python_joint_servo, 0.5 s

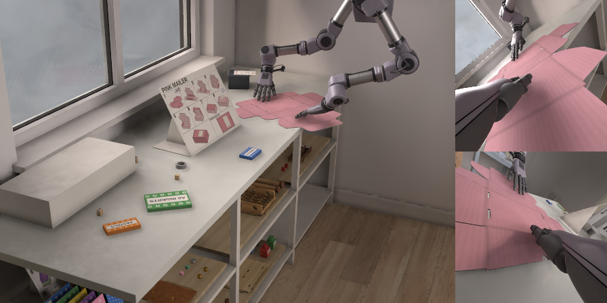R joints 21 1 59 43 -83 -99, 469 -157 760, 2 8 -100, -3 100 8, 29, tips 56 104 74, 30 142 98, 5 155 101, -20 143 100, -44 120 88. L joints -41 -1 114 35 -45 -60, 199 181 760, 6 -4 -100, -77 64 -7, 30, tips 56 -103 74, 30 -143 98, 5 -155 100, -20 -144 99, -45 -123 84. Torso joints 640. Base. Camera 126 2822 1793, 17 -90 -41, -98 -18 1
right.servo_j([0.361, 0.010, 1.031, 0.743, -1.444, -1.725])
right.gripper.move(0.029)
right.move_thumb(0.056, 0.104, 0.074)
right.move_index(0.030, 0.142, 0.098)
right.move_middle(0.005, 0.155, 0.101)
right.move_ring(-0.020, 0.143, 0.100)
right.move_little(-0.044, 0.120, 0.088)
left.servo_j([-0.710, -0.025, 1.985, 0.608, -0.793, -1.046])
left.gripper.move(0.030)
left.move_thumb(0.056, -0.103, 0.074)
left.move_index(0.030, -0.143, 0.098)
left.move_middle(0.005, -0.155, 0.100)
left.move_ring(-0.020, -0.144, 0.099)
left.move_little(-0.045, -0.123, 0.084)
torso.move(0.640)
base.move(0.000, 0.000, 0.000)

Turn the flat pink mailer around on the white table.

right.servo_j([0.371, -0.037, 1.013, 0.616, -1.427, -1.687])
right.gripper.move(0.014)
right.move_index(0.030, 0.139, 0.102)
right.move_middle(0.005, 0.138, 0.117)
right.move_ring(-0.020, 0.143, 0.099)
right.move_little(-0.044, 0.122, 0.086)
left.servo_j([-0.721, -0.069, 1.987, 0.515, -0.846, -1.030])
left.gripper.move(0.015)
left.move_index(0.030, -0.139, 0.101)
left.move_middle(0.005, -0.135, 0.118)
left.move_ring(-0.019, -0.139, 0.104)
left.move_little(-0.044, -0.124, 0.084)
torso.move(0.639)
